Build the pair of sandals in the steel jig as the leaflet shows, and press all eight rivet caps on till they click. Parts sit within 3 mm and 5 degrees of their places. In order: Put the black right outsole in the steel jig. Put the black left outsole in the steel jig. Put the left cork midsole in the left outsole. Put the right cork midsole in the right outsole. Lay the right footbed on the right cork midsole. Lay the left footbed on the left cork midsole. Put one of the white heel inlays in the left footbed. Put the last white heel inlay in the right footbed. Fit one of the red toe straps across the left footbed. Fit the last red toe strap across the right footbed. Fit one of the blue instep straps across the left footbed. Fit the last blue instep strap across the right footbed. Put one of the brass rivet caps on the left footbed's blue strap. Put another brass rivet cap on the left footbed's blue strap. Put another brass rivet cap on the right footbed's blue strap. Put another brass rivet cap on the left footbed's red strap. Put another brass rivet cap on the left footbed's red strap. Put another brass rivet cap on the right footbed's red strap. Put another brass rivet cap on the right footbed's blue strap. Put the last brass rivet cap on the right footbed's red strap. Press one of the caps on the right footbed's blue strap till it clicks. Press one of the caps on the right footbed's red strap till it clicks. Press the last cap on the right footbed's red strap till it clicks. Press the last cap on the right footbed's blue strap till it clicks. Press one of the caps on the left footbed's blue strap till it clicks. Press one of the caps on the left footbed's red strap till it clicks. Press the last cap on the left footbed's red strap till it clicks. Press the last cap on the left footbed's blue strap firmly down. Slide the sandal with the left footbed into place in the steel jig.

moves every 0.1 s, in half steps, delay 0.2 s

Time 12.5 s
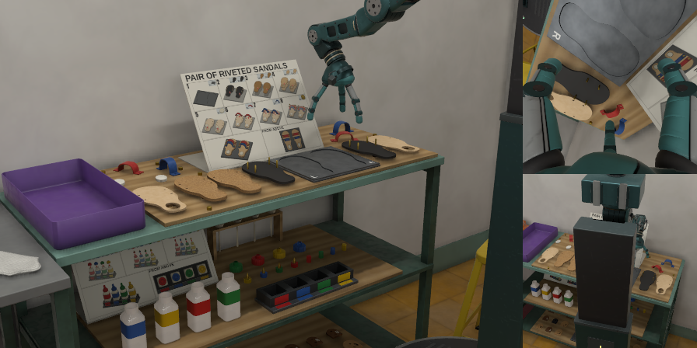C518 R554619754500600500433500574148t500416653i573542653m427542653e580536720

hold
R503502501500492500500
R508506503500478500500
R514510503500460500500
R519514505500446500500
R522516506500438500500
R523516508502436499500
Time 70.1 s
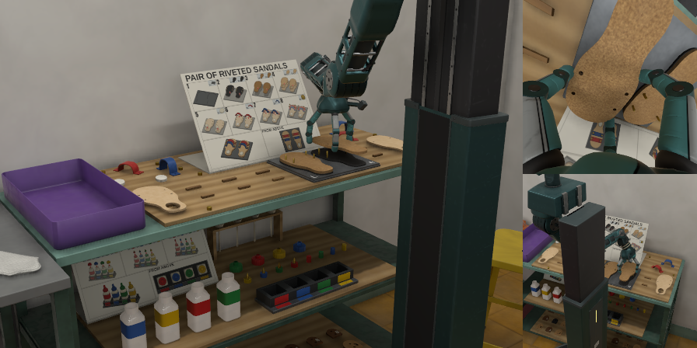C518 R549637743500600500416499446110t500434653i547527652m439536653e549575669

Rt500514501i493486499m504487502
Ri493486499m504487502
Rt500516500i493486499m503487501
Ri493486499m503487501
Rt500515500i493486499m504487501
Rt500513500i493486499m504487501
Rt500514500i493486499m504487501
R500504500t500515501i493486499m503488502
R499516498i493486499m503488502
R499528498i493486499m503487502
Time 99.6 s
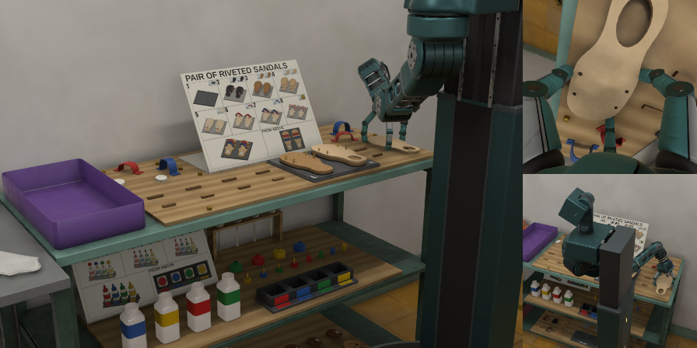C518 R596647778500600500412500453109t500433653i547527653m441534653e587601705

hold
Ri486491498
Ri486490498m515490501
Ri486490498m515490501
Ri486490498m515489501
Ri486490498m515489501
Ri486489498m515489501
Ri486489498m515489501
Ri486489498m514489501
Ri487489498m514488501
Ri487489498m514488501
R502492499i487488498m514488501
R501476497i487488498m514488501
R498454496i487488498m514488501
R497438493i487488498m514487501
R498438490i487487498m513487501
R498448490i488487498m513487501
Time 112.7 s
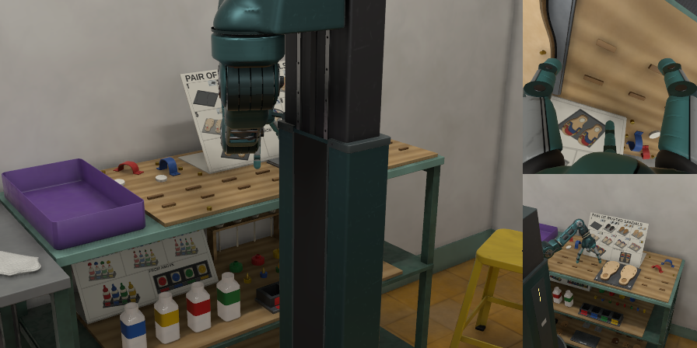C518 R498635705500600500410500456148t500416653i573542653m427542652e486601636

B500500434
B500500427
B500500423
R499498498 B500500420
B500500418
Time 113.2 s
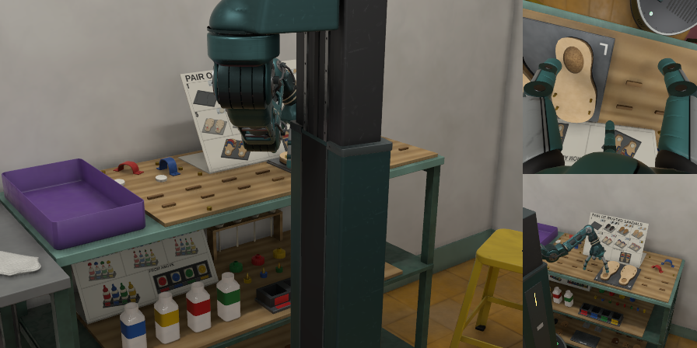C518 R528635704500600500402500478148t500416653i573542653m427542652e502601640

R502500499 B500500418
B500500421
B500500425
B500500431
B500500439
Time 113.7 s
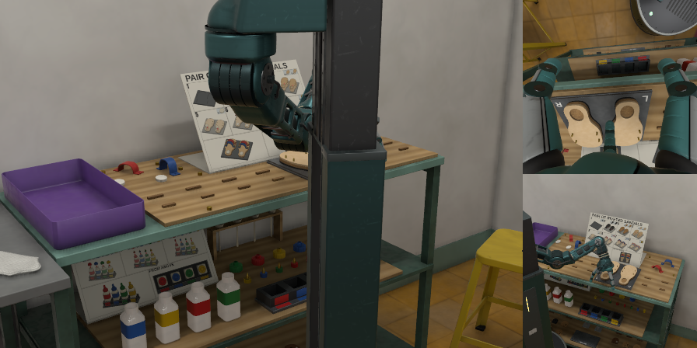C518 R565635692500600500400500507148t500416653i573542653m427542652e521601638

B500500448
R498500501 B500500458
B500500469
B500500481
R498500501 B500500492
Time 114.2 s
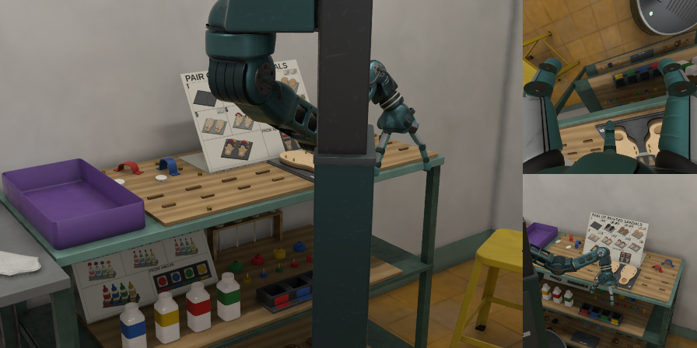C518 R586635679500600500404500527148t500416653i573542653m427542652e532601635

R496500502500498500500
hold
hold
hold
R480500510500496500500t500503500i497498500m503498500
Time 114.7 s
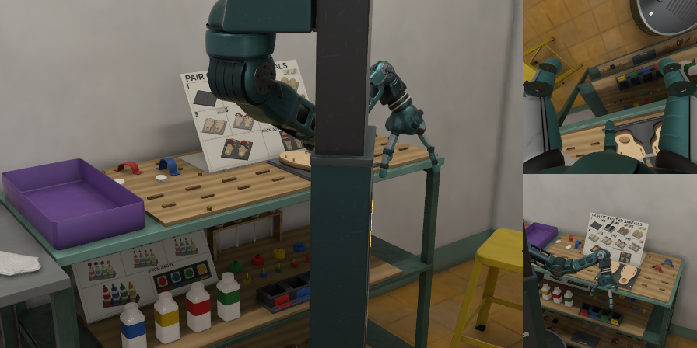C518 R588635677500600500404500528148t500416653i573542653m427542652e533601634

R457502522500490500500t500509500i492496500m508495500
R431504533500484500500t500511500i490494500m510494500
R416506537500480500500t500510500i491495500m510494500
R404506540500478500500t500507500i491495500m510494500
R401506538500478500500t500505500i491495500m510494500
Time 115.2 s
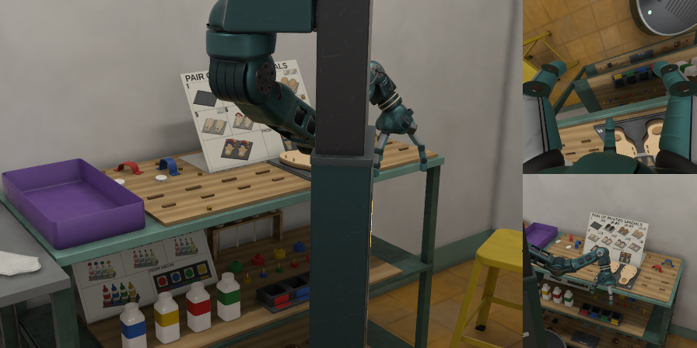C518 R578635682500600500402500520130t500426653i563537653m437536653e526605636

R400506535500478500500t500505500i491495500m510494500
R398506531500478500500t500506500i491495500m510494500
R397506527498476501500t500508500i491495500m510494500
R395506524498476501500t500508500i491495500m510494500
R394504520501478502500t500509500i490494500m510494496
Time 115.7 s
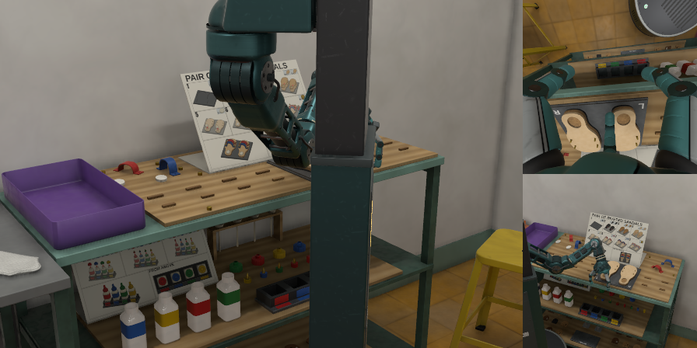C518 R552637691501600500400501500101t500436653i550529653m452527653e511612638

R395506517501478502500t500509500i490494496m510494491
R395506513500476500500t500509499i490494490m510494486
R393506509498476501500t500509499i490494486m506496490
R390504506499476503500t500511493i494496490m504498493
R391506504501478502500t500512489i496498493m503499497
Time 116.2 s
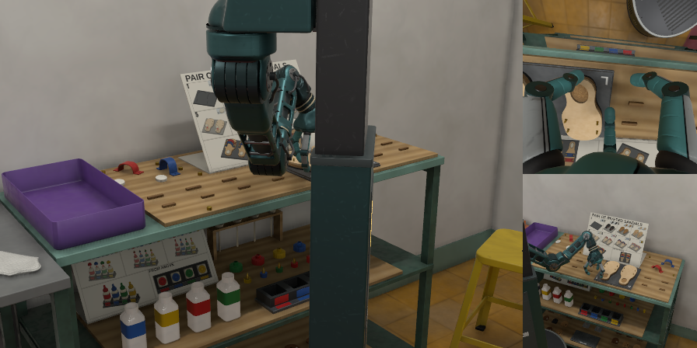C518 R522638696501600500403501477062t500452652i532518643m470517640e496616637

R393506498501478502500t500511487i498499497
R394506494500476500500t500509495i496498497m504498498
R393504492500476500500t500507501i489494494m511494494
R394504489500476500500t500497502i500500501m499500500
R394506485499476503500t500499495i503502502
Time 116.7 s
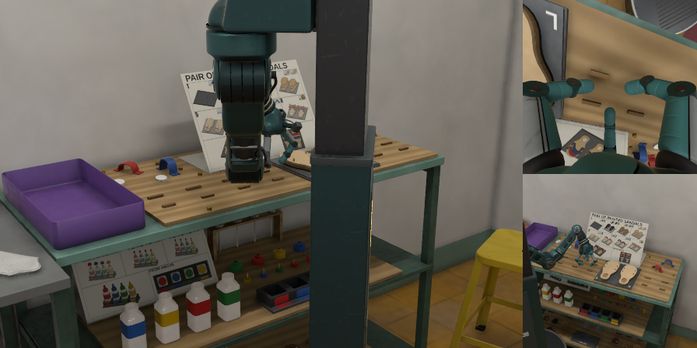C518 R496640696501600500409501458044t500468640i526515636m475515636e482620634

R395506481499476503500
R398504477501476502500
R396504474500476500500t500501499
R397504471498478501500
R396504474499480503500
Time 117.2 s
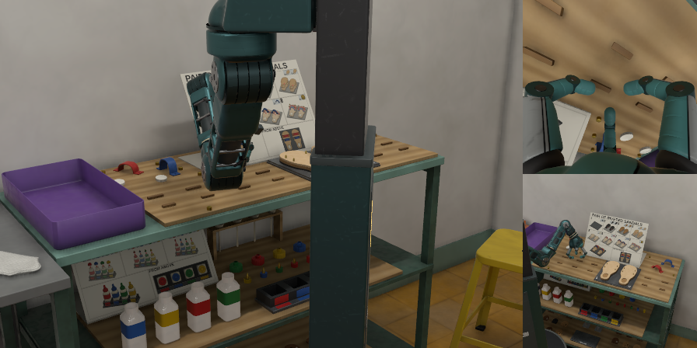C518 R469641692501600500420501440046t500468636i527515637m473516636e469622629

R396506484501488502500
R396504500
R398504520500510500500
R406502539501522502500
R424500551501528502500
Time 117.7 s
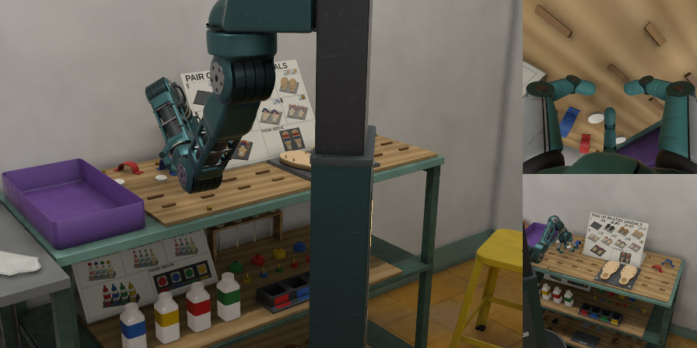C518 R439642689501600500426501433046t500469636i527515637m473516636e456617628

R444498553501530502500
R464498543501526502500
R479500528501518502500
R491500515
R498500505500504500500
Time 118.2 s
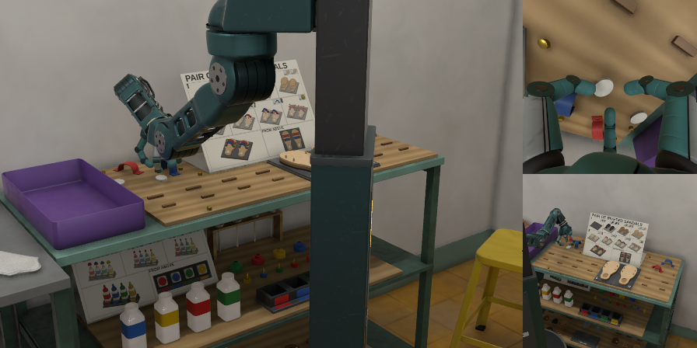C518 R426642700500600500413500450046t500469636i527515637m473516636e446600638

hold
hold
hold
R502500499
hold
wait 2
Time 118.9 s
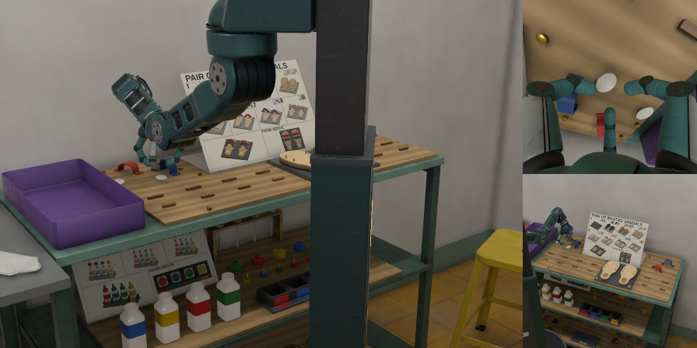C518 R425642701500600500412500453046t500469636i527515637m473516636e446598639

R505516502
R508532503500498500500
R507536501
R503530501
R500522500
R500514500
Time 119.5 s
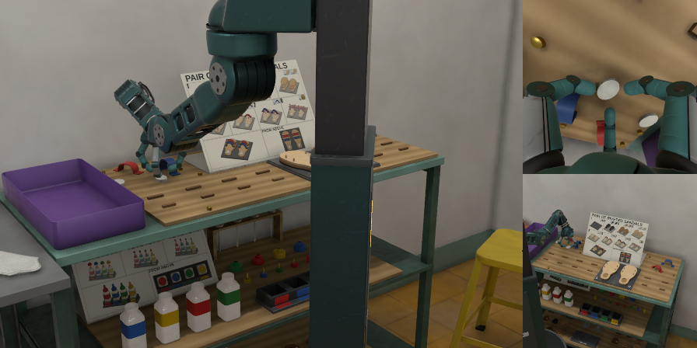C518 R427648701500600500412500452046t500469636i527515637m473516636e447600638

R500506500
hold
hold
hold
Rt500504500i495497500m505497500
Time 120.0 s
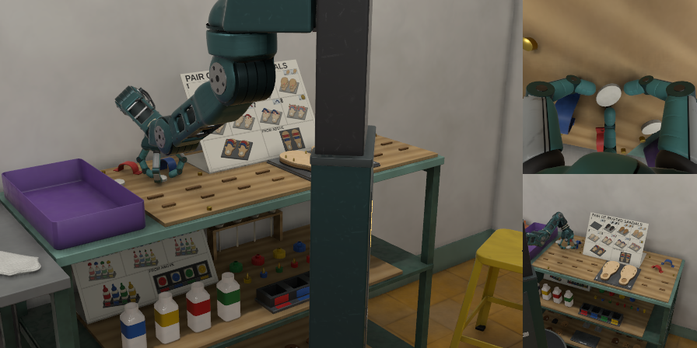C518 R427651701500600500412500452046t500469636i527515637m473516636e447601638

Rt500510500i490494500m509495500
Rt500512500i490494500m510494500
Rt500501500i498499499m502499499
Rt500501497i497498496m503498496
R499502498
Rt500504498i496498498m504497498
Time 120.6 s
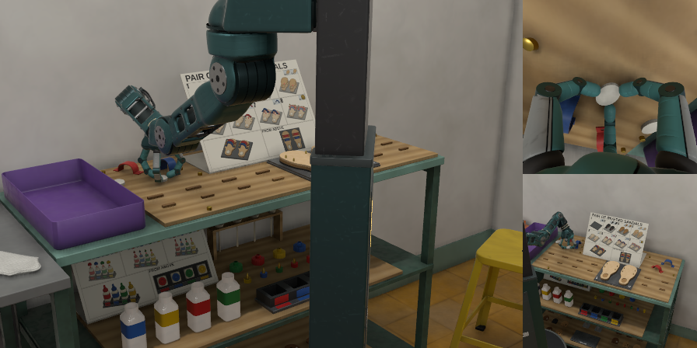C518 R427651701500600500412500452032t500475636i520512636m479512636e447601638

R500500500m505497498
Rt500505499i495497498m506497498
Rt500506498i494497497m506496497
hold
hold
hold
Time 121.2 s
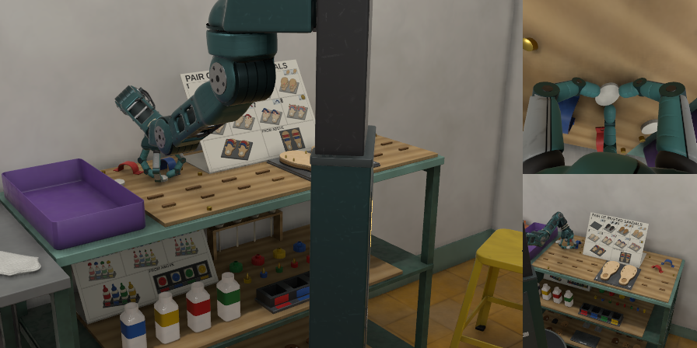C518 R427651701500600500412500452031t500476636i520512636m479512636e447601638

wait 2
R501484497500498500500
R503466492500494500500
R509458481500484500500
R517460467500476500500
R520464459500470500500
R521468457500466500500
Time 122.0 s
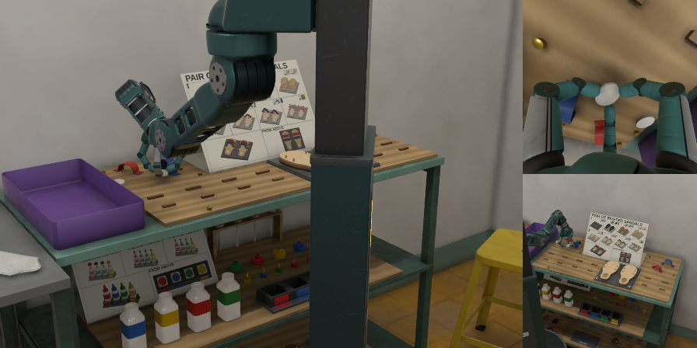C518 R428644699500600500416500446031t500476637i520512636m479512636e449606635

R521472457497466499500
R518474460497470499500
R515480468500476500500
R512486476500482500500
R507492486
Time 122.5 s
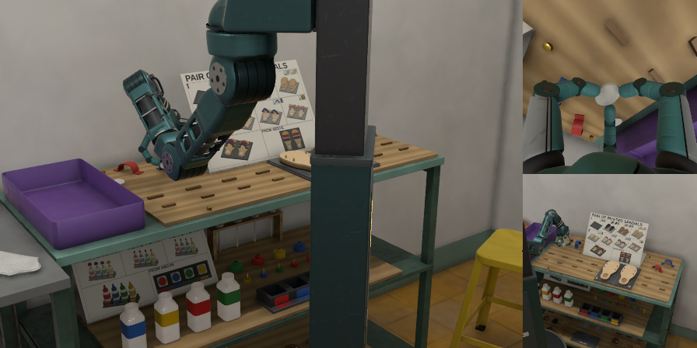C518 R433636687500600500436500423031t500476637i520512636m479512636e453615628

hold
hold
hold
R500500500500498500500 B500500499
B500500494
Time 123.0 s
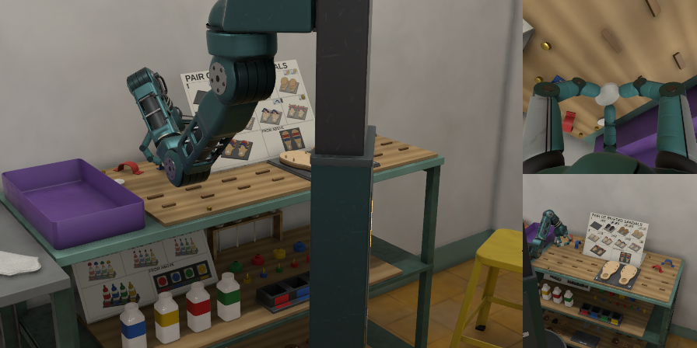C518 R434635685500600500439500421031t500476637i520512636m479512636e453616627

R500500500500500500500 B500500483
B500500471
R501500502 B500500459
B500500449
R503500501 B500500439
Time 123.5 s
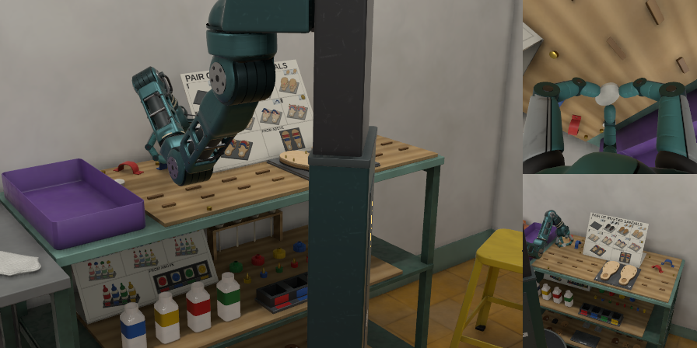C518 R443635690500600500434500425031t500476637i520512636m479512636e458617631

Rt500506496m506495497 B500500432
B500500426
B500500422
B500500419
B500500418
